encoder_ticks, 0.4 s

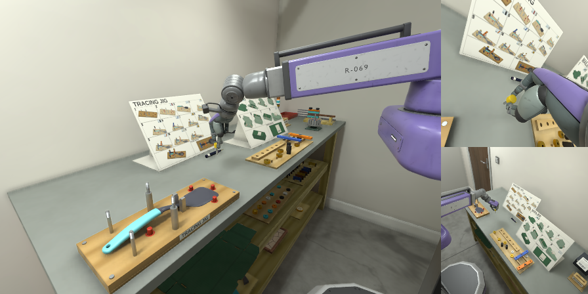R joints -8 80 24 -33 -58 61, 635 7 117, 0 -1 -100, 76 -65 0, 0, tips 15 33 121, 16 63 122, 7 33 77, -8 29 69, -17 31 61. Torso joints 704. Base. Camera 282 664 358, 43 -84 -32, -89 -46 -1
1956,2959,24,1676,1383,2739,0,15,33,121,16,63,122,7,33,77,-8,29,69,-17,31,61,704,0,0,2048

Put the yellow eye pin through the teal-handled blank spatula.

1828,2972,40,1675,1358,2772,0,15,37,120,16,59,121,7,33,76,-9,29,68,-16,31,62,704,0,0,2048
